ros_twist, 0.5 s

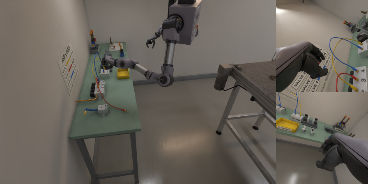R 398 -337 184, 2 19 -98, 98 19 5, 31, tips 15 24 124, 23 70 125, 5 70 125, -11 40 66, -27 38 59. L 522 359 272, 71 12 -69, -68 39 -62, 30, tips 15 -24 124, 22 -69 125, 5 -69 125, -11 -40 66, -27 -38 60. Base. Camera -238 1321 904, 35 -71 -60, -91 -42 -4

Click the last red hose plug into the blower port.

right_twist: {linear: {x: -0.001, y: 0.000, z: 0.000}, angular: {x: -0.01, y: 0.02, z: 0.00}}
right_gripper: {position: 0.031}
right_thumb: {thumb_x: 0.000, thumb_y: 0.000, thumb_z: 0.000}
right_index: {index_x: 0.000, index_y: 0.000, index_z: 0.000}
right_middle: {middle_x: 0.000, middle_y: 0.000, middle_z: 0.000}
right_ring: {ring_x: 0.000, ring_y: 0.000, ring_z: 0.000}
right_little: {little_x: 0.000, little_y: 0.000, little_z: 0.000}
left_twist: {linear: {x: 0.000, y: 0.000, z: 0.000}, angular: {x: 0.00, y: 0.00, z: 0.00}}
left_gripper: {position: 0.030}
left_thumb: {thumb_x: 0.000, thumb_y: 0.000, thumb_z: 0.000}
left_index: {index_x: 0.000, index_y: 0.000, index_z: 0.000}
left_middle: {middle_x: 0.000, middle_y: 0.000, middle_z: 0.000}
left_ring: {ring_x: 0.000, ring_y: 0.000, ring_z: 0.000}
left_little: {little_x: 0.000, little_y: 0.000, little_z: 0.000}
cmd_vel: {linear: {x: 0.004, y: 0.139}, angular: {z: 0.570}}
